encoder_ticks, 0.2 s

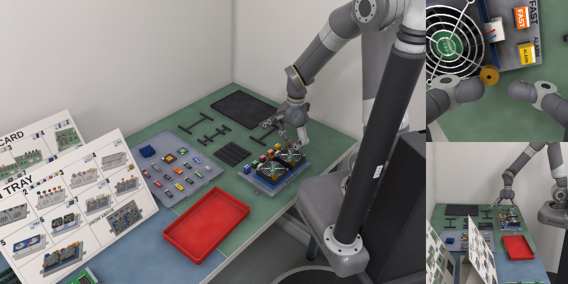R joints -17 11 -10 133 -7 41 -19, 430 52 71, 0 0 -100, 98 22 0, 23, tips 0 -25 158, 30 120 161, 0 21 160, -30 120 161. Torso joints 736. Base. Camera -461 576 885, 75 -19 -63, -27 -96 -3
1850,2175,1934,3567,1965,2518,1837,23,0,-25,158,30,120,161,0,21,160,-30,120,161,736,0,0,2048

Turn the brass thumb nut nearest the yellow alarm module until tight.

1827,2181,1944,3558,1962,2519,1872,23,0,-25,158,30,124,157,0,21,160,-30,124,158,736,0,0,2048
